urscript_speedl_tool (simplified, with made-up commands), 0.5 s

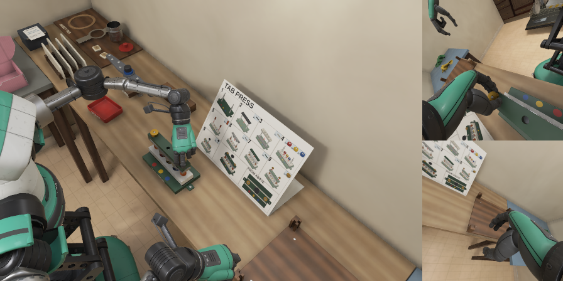R 11 805 277, 1 100 0, 91 -1 41, 50, tips 15 14 124, 24 79 126, 7 79 126, -10 40 66, -21 39 59. L -101 925 693, 0 100 0, -12 0 99, 16, tips 23 -32 124, 24 -60 124, 7 -66 126, -10 -43 56, -22 -42 51. Base. Camera 1064, 0 77 64, 100 0 0

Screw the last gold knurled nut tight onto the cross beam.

right: speedl(in_tool([0.000, 0.000, 0.000, 0.00, 0.00, 0.00]), a=5)
right: rq_move(122)
right: set_thumb([0.000, 0.000, 0.000])
right: set_index([0.000, 0.000, 0.000])
right: set_middle([0.000, 0.000, 0.000])
right: set_ring([0.000, 0.000, 0.000])
right: set_little([0.000, 0.000, 0.000])
left: speedl(in_tool([0.000, 0.000, 0.000, 0.00, 0.00, 0.00]), a=5)
left: rq_move(171)
left: set_thumb([-0.002, 0.025, 0.003])
left: set_index([0.000, -0.021, 0.002])
left: set_middle([0.000, -0.017, 0.001])
left: set_ring([0.000, 0.001, 0.003])
left: set_little([-0.001, 0.001, 0.004])
set_base([0.000, 0.000, 0.000])
